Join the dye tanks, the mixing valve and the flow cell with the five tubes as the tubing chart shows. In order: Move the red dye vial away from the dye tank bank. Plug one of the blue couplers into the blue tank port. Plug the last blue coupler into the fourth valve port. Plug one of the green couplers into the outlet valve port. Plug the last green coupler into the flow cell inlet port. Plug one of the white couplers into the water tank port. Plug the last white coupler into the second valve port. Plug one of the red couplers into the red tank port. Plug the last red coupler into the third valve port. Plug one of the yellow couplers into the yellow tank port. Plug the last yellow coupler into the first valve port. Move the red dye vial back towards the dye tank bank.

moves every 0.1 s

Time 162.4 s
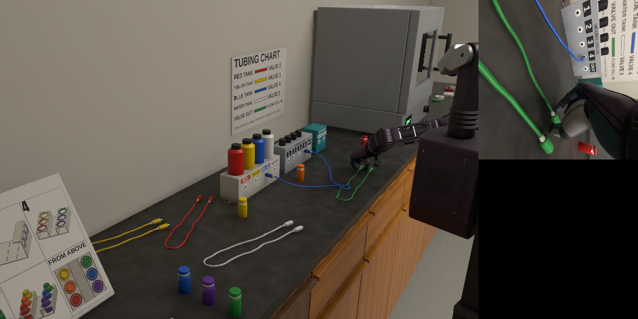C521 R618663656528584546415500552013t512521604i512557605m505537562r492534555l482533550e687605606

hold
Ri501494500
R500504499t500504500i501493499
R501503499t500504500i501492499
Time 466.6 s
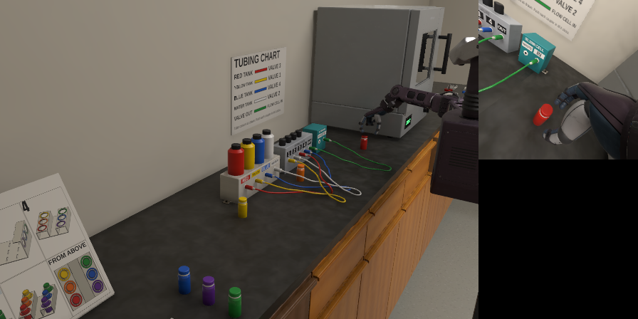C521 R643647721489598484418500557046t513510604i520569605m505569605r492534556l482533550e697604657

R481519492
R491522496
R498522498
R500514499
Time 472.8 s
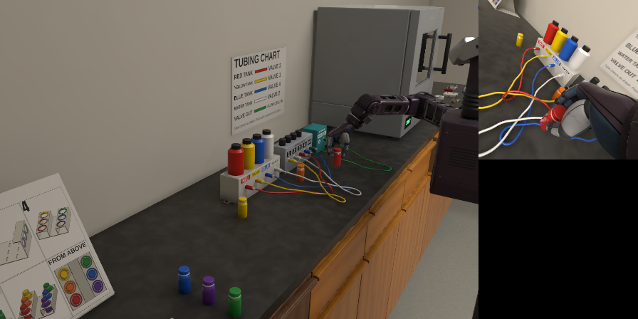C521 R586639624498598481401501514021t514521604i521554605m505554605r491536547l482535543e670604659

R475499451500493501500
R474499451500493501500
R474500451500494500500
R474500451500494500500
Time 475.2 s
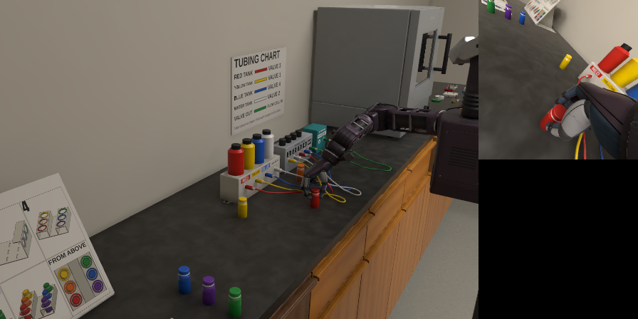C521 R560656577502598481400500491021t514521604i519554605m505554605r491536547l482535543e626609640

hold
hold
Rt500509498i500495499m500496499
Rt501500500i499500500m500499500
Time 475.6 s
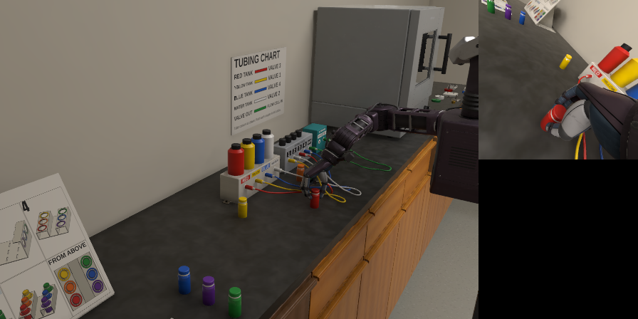C521 R560656577502598481400500491022t513520604i519554605m505554605r491536547l482535543e626609640

Rt501498500i500502500m500502500
Rt501496500i499505500m500504500
Rt500491500i500512500m500513500r500500501l500500501
Rt499489500i500513500m500514500r500499504l500498504
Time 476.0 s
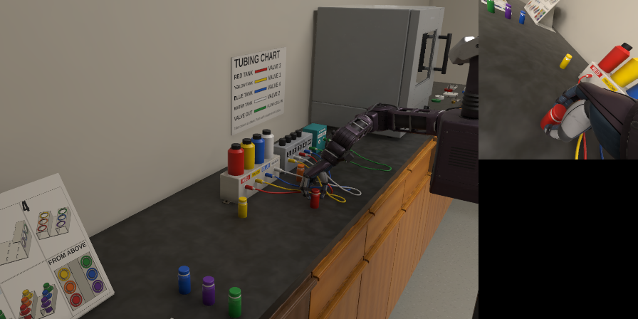C521 R560656577502598481400500491032t514516604i519560606m505559606r491536547l482535543e626609640

Rt499494500i501509500m500510500r500499503l500499503
Rr500499505l501498504
Rr500499504l500500502
Rr500499504l500500502
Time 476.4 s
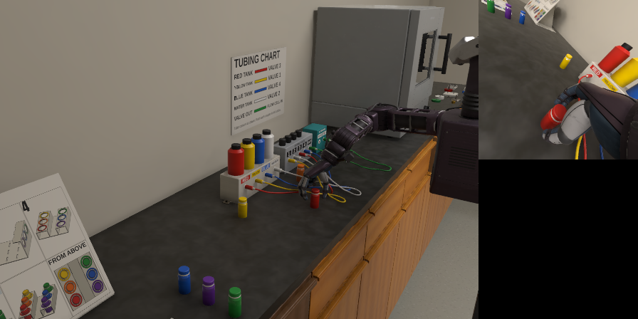C521 R560656577502598481400500491047t513509604i520569606m505569606r491534553l482533547e626609640

Rr500500502l500500501
Rr500500502l500500501
hold
Rl501500501
R500494498
R500484498
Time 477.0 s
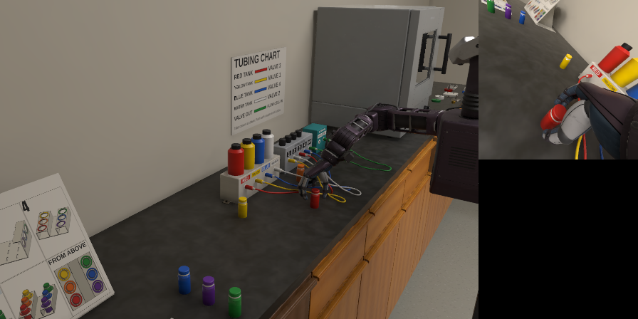C521 R560656577502598481400500491047t513509604i520569606m505569606r491534556l482533549e626609640

R500473498
R500465499l500499501e500476502
R500464499
R501470499
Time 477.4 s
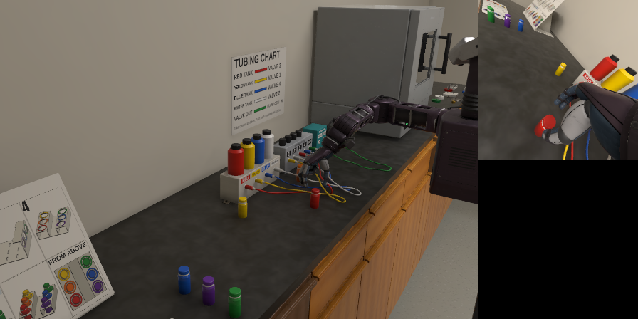C521 R560644577502598481400500491047t513509604i520569606m505569606r491534556l482533550e626601641

R501480498
R500490498
hold
hold
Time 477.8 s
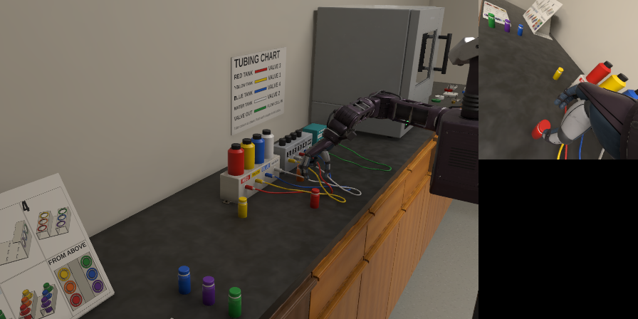C521 R560639577502598481400500491047t513509604i520569606m505569606r491534556l482532550e626598640

hold
hold
R501500499
hold
R501501499
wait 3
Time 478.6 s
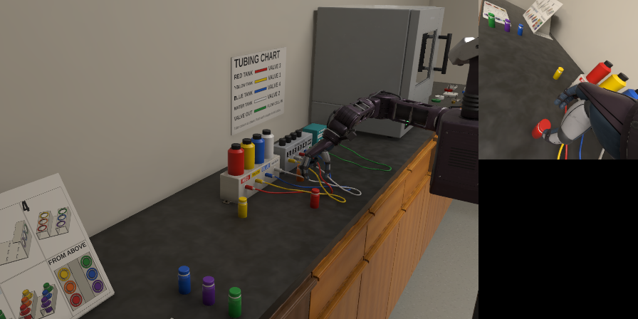C521 R560639577502598481400500491047t513509604i520569606m505569606r491534556l482532550e626598641

R503487499t499494500i500506500m500506500
R507475500t499483500i500517500m500518500
R520469501t500481499i500519499m500519500
R533471502e520480514
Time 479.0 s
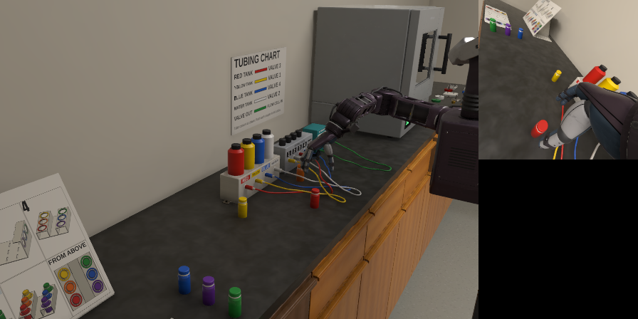C521 R563632578502598481400500491076t512495605i520584606m505584606r491534556l482532550e628594642

R542475503m500506499e526479517
R543478504
R538483503i500501500
R529487502
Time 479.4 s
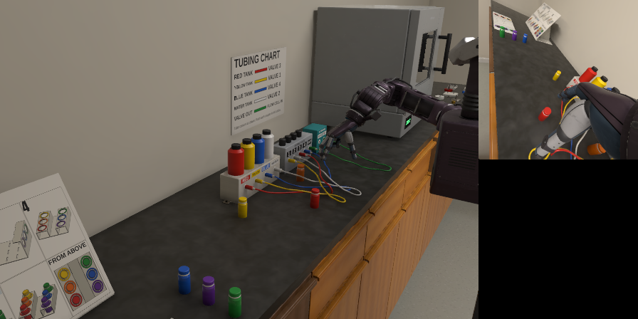C521 R579623579501598481400500491081t513490603i520589604m506590605r491534556l482532550e638587648

R516494500
R506498499
hold
hold
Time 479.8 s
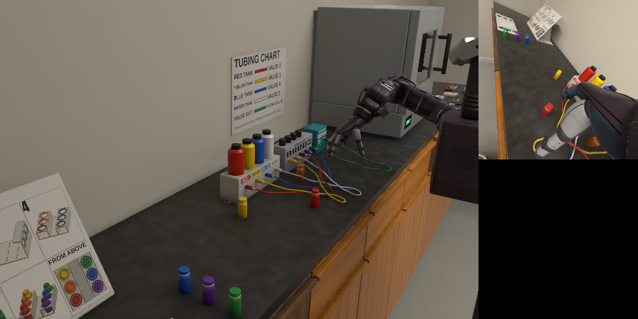C521 R583622580502598481400500491081t513490603i520589604m506590605r491534556l482532550e640586649

hold
hold
hold
hold
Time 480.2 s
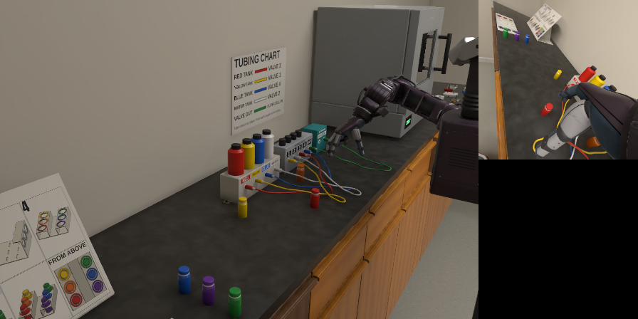C521 R583622580502598481400500491081t513490603i520589604m506590605r491534556l482532550e640586649

hold
hold
hold
hold
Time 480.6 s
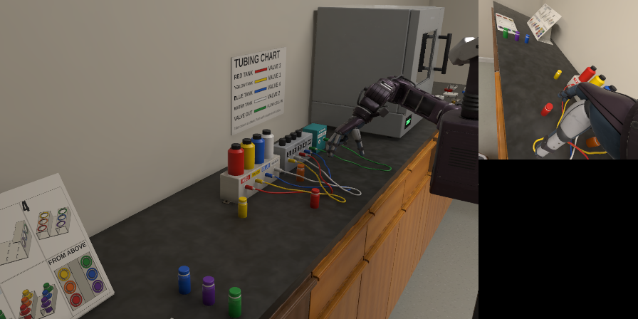C521 R583622580502598481400500491081t513490603i520589604m506590605r491534556l482532550e640586649

done
